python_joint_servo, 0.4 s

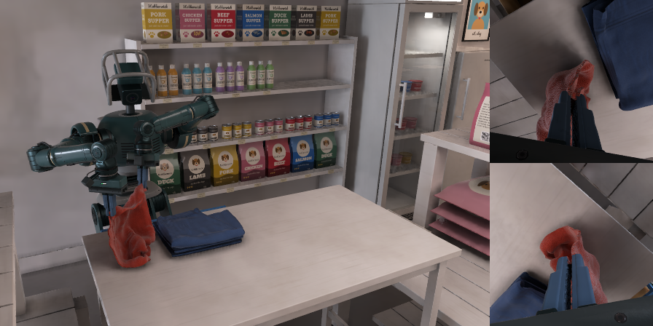R joints 100 44 -85 73 -86 103 -102, 548 -301 1114, 1 0 -100, -74 -67 -1, 4. L joints 120 0 -100 91 -69 71 40, 392 -122 1114, 16 -17 -97, 74 67 1, 4. Torso joints 429. Base. Camera 1824 -727 1723, -75 57 -33, 60 80 1
right.servo_j([1.751, 0.762, -1.481, 1.267, -1.509, 1.806, -1.786])
right.gripper.move(0.004)
left.servo_j([2.092, -0.003, -1.747, 1.589, -1.205, 1.232, 0.701])
left.gripper.move(0.004)
torso.move(0.429)
base.move(0.000, 0.000, 0.000)

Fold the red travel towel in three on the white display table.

right.servo_j([1.880, 0.762, -1.504, 1.243, -1.435, 1.861, -1.734])
right.gripper.move(0.000)
left.servo_j([2.171, 0.031, -1.666, 1.561, -1.157, 1.329, 0.611])
left.gripper.move(0.000)
